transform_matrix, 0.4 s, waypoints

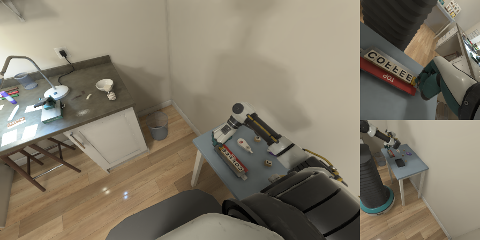R 314 -361 879, 0 0 -100, -15 99 0, 0, tips 21 44 80, 19 39 121, 6 43 75, -10 40 66, -22 39 59. Base. Head -23 50. Camera 60 -28 1520, 59 -25 -76, -39 -92 0
matrix: -0.989 -0.148 0.005 0.314 -0.148 0.989 0.005 -0.361 -0.006 0.004 -1.000 0.879; gripper: 0.000; thumb: 0.021 0.044 0.080; index: 0.019 0.039 0.121; middle: 0.006 0.043 0.075; ring: -0.010 0.040 0.066; little: -0.022 0.039 0.059
base: 0.000 0.000 0.000
head: -0.401 0.867

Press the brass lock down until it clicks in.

matrix: -0.990 -0.141 0.002 0.309 -0.141 0.990 0.000 -0.368 -0.002 0.000 -1.000 0.863; index: 0.016 0.051 0.125
